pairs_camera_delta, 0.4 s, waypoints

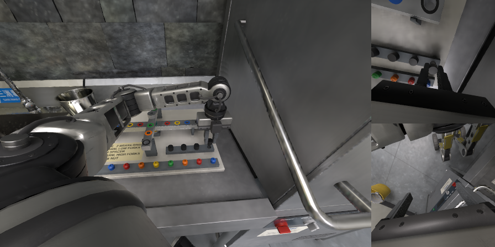R 324 179 -33, 0 79 62, -77 -40 51, 110. L 96 65 485, 0 79 62, 100 -5 5, 21. Base. Head 40 38. Camera 418, 0 -79 -62

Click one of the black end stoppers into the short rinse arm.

R: position x=+0 y=+0 z=+0 | L: position x=-47 y=-61 z=+12 rotation rx=-0.1 ry=-0.1 rz=+0.0 grip=-21 | base forward=+0 left=+0 turn_left=+0.0 | head pan=-0.1 tilt=-0.1
